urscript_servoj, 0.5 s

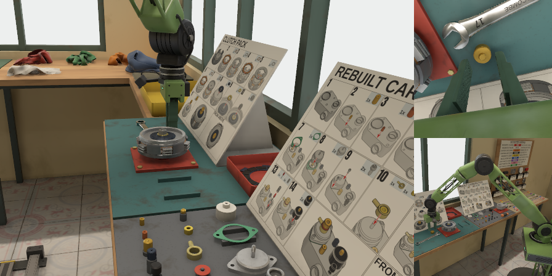R joints -10 46 91 0 43 51, 921 150 837, 0 0 -100, 65 76 0, 37. Torso joints 558. Base. Camera 185 -480 1154, 77 54 -33, 58 -81 4
servoj([-0.1723, 0.8012, 1.5927, 0.0026, 0.7486, 0.8840])
rq_move(165)
set_torso([0.558])
set_base([0.000, 0.000, 0.0000])

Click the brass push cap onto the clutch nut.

servoj([-0.1729, 0.8242, 1.6062, 0.0023, 0.7122, 0.8867])
